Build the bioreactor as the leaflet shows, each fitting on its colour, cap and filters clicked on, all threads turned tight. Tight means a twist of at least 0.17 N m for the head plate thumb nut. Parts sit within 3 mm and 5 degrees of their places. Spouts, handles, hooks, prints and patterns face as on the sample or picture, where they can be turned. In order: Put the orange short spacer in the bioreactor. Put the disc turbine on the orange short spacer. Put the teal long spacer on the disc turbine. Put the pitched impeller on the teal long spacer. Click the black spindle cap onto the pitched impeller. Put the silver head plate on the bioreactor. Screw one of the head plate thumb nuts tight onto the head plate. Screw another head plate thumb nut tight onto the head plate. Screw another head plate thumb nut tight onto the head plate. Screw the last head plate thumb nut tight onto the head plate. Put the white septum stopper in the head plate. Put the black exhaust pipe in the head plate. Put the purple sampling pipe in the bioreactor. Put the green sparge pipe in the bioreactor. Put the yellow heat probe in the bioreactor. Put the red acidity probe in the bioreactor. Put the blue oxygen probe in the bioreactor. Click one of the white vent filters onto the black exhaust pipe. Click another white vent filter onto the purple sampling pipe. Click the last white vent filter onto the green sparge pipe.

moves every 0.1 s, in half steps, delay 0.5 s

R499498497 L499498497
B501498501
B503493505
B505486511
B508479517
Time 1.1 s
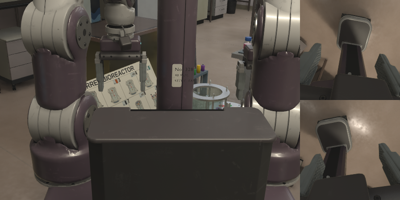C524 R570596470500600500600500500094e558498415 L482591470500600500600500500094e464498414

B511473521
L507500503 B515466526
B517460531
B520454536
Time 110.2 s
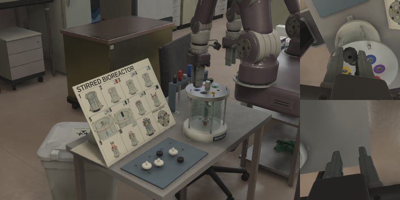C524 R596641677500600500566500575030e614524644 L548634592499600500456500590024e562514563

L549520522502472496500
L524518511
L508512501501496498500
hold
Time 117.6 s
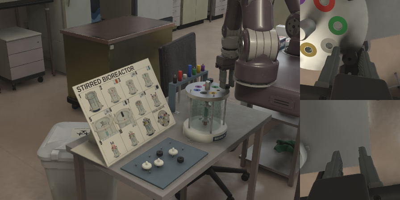C524 R596641677500600500566500575030e614524644 L579643609500600500585500553034e580523578

L501498498500474500500
hold
L501500498502500501466
hold
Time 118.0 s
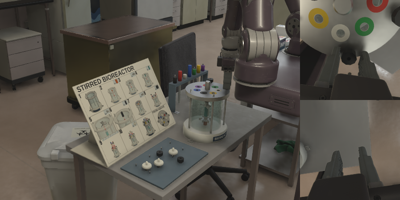C524 R596641677500600500566500575030e614524644 L579643608501600500517500598034e580523578

hold
L500498500
L500498500500508500500
L500498500500546500500
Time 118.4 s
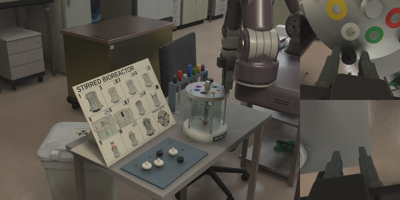C524 R596641677500600500566500575030e614524644 L579643609500600500486500599034e580523578

L500498500502590501500
L500498500502612501500
L500498500502616501500
L500498500502618501500
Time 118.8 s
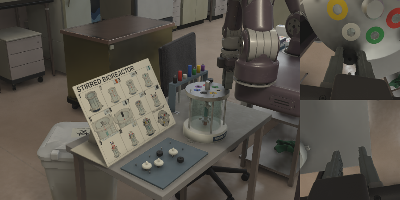C524 R596641677500600500566500575030e614524644 L579643608500600500487500599024e580523578

L500498500502618501500
L500498500502618501500
L500498500502618501500
L500498500502618501500
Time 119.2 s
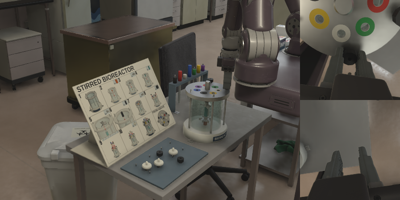C524 R596641677500600500566500575030e614524644 L579643608500600500538500593024e580523578

L500498500502618501500
L500498500502618501500
L500498500502618501500
L500498500502618501500
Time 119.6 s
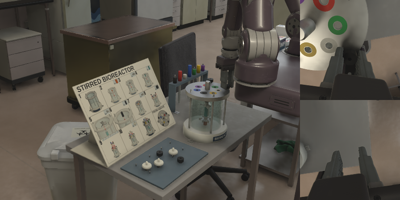C524 R596641677500600500566500575030e614524644 L579643608500600499594500534024e580524578

L500496500503618499500
L500496500503618499500
L500496500502618501500
L500496500502616501500
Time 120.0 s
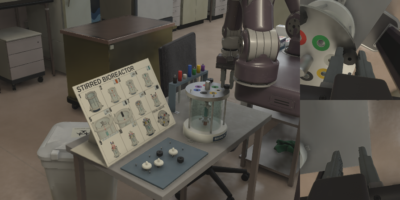C524 R596641677500600500566500575030e614524644 L579643608500600499588500453024e580524578

L500496500503616499500
L500496500503618499500
L500496500503618499500
L500496500503618499500
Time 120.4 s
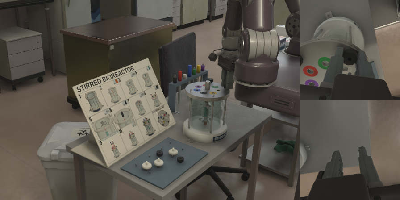C524 R596641677500600500566500575030e614524644 L579643608500600499524499403024e580524578

L500496500503610499500
L500496500503572499500
hold
hold
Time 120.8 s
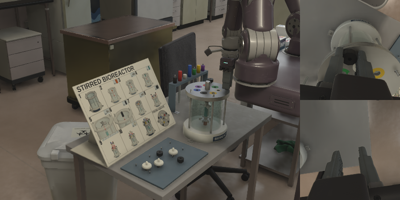C524 R596641677500600500566500575030e614524644 L579643608500600499444499417024e580524578

hold
L500496500503502499510
hold
hold
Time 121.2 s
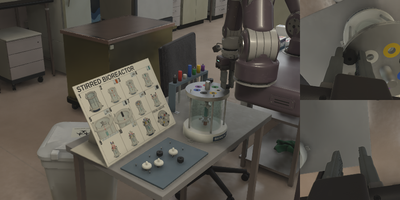C524 R596641677500600500566500575030e614524644 L579643608500600499404500473024e580524577

hold
L502498496500474500500
L502498496500430500500
L499500497500398500500
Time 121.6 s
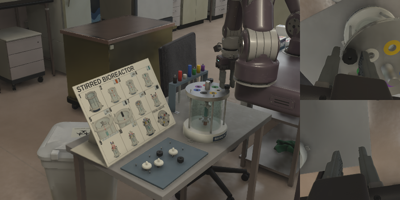C524 R596641677500600500566500575030e614524644 L579643609500600500403500476034e580524577

L499500497501386498500
L499498497501384498500
L502498496498384499500
L502498496498386499500
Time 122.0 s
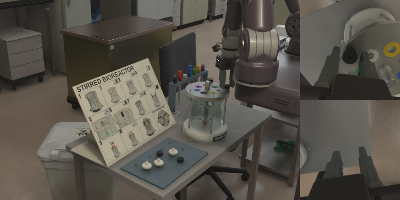C524 R596641677500600500566500575030e614524644 L579643609500600500407500464034e580523577

L501498498500386500500
L499498497500384500500
L500500496500384500500
L500500496500384500500
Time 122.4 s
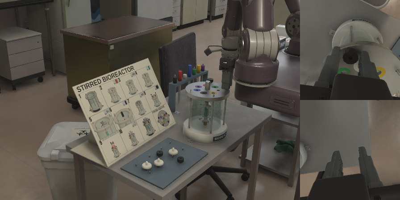C524 R596641677500600500566500575030e614524644 L579643609500600500462500407034e580524577

L501498498501384498500
L501498498501384498500
L501498498500384500500
L500498496498386499500
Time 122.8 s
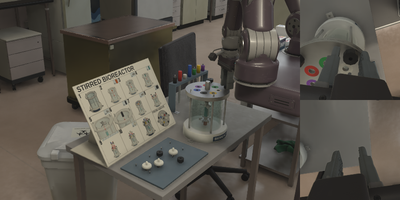C524 R596641677500600500566500575030e614524644 L579643609500600500543500410034e580524577

L500498496501386498500
L499500497501384498500
L501500498500384500500
L501498498500384500500
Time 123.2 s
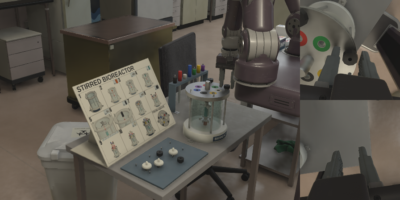C524 R596641677500600500566500575030e614524644 L579643609500600500596500471034e580524577

L502498496501384498500
L500498496501384498500
L499498497500386500500
Re501500498 L501498498500410500500e500498509
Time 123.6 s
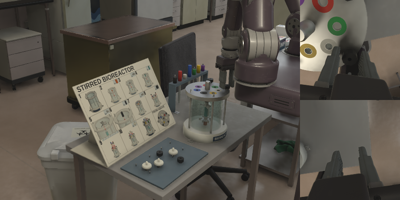C524 R596641677500600500566500575030e614524644 L579643609500600500586500552034e580524577

L501498498500454500500
hold
hold
L502498496501500498466
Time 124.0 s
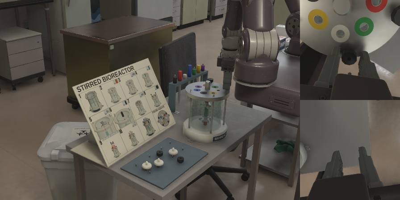C524 R596641677500600500566500575030e614524644 L579643608500600500519500598034e580524577

hold
L500498500
hold
L500498500502526501500
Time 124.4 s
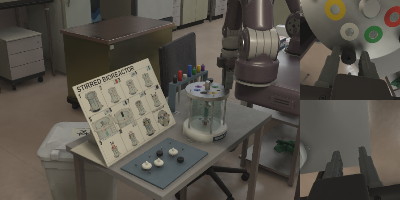C524 R596641677500600500566500575030e614524644 L579643609500600500489500599034e580523578

L500498500502570501500
L500498500502604501500
L500498500502616501500
L500498500502618501500
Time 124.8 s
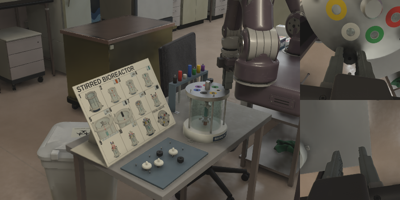C524 R596641677500600500566500575030e614524644 L579643608500600500489501599024e580523578

L500498500502618501500
L500498500502618501500
L500498500502616501500
L500498500503616499500
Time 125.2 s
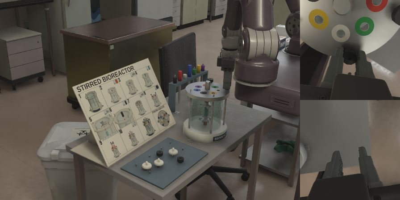C524 R596641677500600500566500575030e614524644 L579643608500600499540501592024e580523578

L500498500503618499500
L500498500503618499500
L500498500503618499500
L500498500503618499500
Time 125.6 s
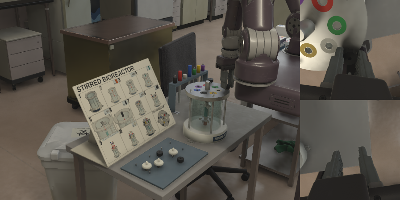C524 R596641677500600500566500575030e614524644 L579643608500600499595500532024e580523578

L500498500503618499500
L500498500503618499500
L500498500503618499500
L500498500502618501500
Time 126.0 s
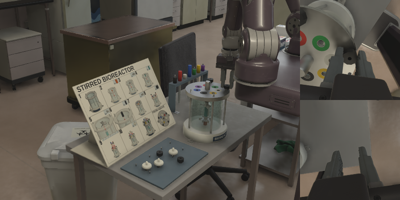C524 R596641677500600500566500575030e614524644 L579643608500600499587500451024e580524578

L500498500502618501500
L500498500502618501500
L500498500502616501500
L500498500502616501500
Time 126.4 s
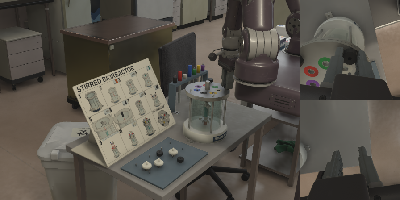C524 R596641677500600500566500575030e614524644 L579643608500600500522500402024e580524578

L500498500502618501500
L500498500502594501500
L500498500502548501500
hold
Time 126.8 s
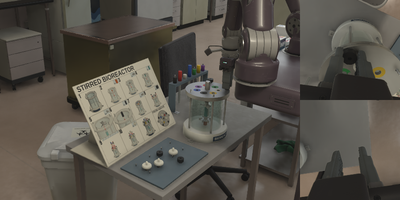C524 R596641677500600500566500575030e614524644 L579643608500600499442500418024e580524577

hold
L500498500502502501510
hold
hold
